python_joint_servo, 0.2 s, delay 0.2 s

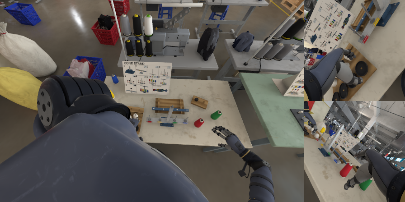R joints 19 19 -14 49 104 -74 -110, 493 -154 167, 12 59 -80, 20 77 60, 96, tips 15 -12 123, 21 106 124, 4 106 125, -13 107 122, -28 104 102. L joints -46 12 -5 101 -42 -33 62, 182 313 63, -6 16 -99, -94 -34 0, 74, tips 15 -2 124, 24 -91 125, 6 -91 125, -10 -40 66, -21 -39 60. Torso joints 934. Base. Head 44 60. Camera 98 46 889, 36 35 -87, 70 -72 0
right.servo_j([0.329, 0.340, -0.250, 0.847, 1.817, -1.299, -1.917])
right.gripper.move(0.096)
right.move_thumb(0.015, -0.012, 0.123)
right.move_index(0.021, 0.106, 0.124)
right.move_middle(0.004, 0.106, 0.125)
right.move_ring(-0.013, 0.107, 0.122)
right.move_little(-0.028, 0.104, 0.102)
left.servo_j([-0.798, 0.215, -0.084, 1.759, -0.730, -0.579, 1.076])
left.gripper.move(0.074)
left.move_thumb(0.015, -0.002, 0.124)
left.move_index(0.024, -0.091, 0.125)
left.move_middle(0.006, -0.091, 0.125)
left.move_ring(-0.010, -0.040, 0.066)
left.move_little(-0.021, -0.039, 0.060)
torso.move(0.934)
base.move(0.000, 0.000, 0.000)
head.move(0.769, 1.048)

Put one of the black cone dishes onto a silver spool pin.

right.servo_j([0.329, 0.339, -0.250, 0.846, 1.817, -1.299, -1.919])
left.servo_j([-0.738, 0.219, -0.112, 1.633, -0.816, -0.542, 1.187])
left.move_thumb(0.015, -0.002, 0.125)
left.move_little(-0.021, -0.040, 0.059)
head.move(0.767, 1.047)
